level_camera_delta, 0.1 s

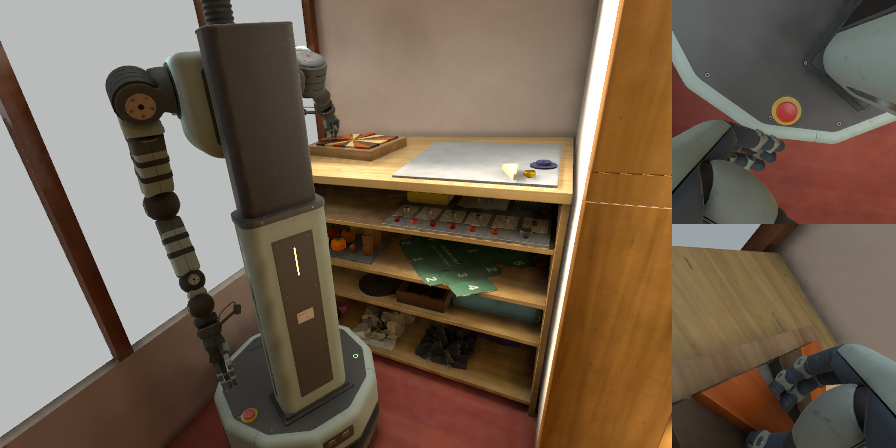R -47 284 1534, 0 100 1, 34 -1 94, 27, tips 12 18 105, 20 59 106, 5 57 105, -9 36 46. L -355 725 717, 49 39 -78, 21 -92 -32, 81, tips 13 10 103, 18 -89 104, 3 -90 105, -11 -90 102. Base. Camera 1144, -4 40 91, 99 10 0

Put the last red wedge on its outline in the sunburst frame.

R501500499500500500485t500506499i499496499m500498499r500500500 L500500500500500500500 B500500500
